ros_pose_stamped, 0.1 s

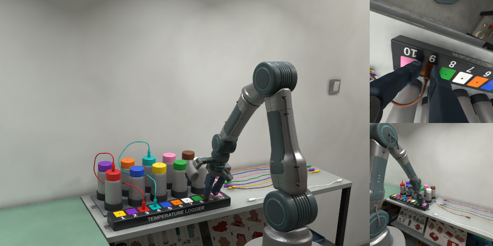R 470 -90 60, 32 -2 -95, 22 97 5, 22. Base. Camera -544 979 691, 72 -66 -22, -67 -74 3
pose: {position: {x: 0.4704, y: -0.0897, z: 0.0605}, orientation: {x: 0.112, y: 0.980, z: 0.007, w: 0.163}}
gripper: {position: 0.0222}
base: {forward: 0.0000, left: 0.0000, turn_left: 0.000}

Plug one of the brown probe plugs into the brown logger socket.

pose: {position: {x: 0.4654, y: -0.0858, z: 0.0667}, orientation: {x: 0.108, y: 0.981, z: 0.007, w: 0.161}}
base: {forward: -0.0001, left: 0.0001, turn_left: 0.000}
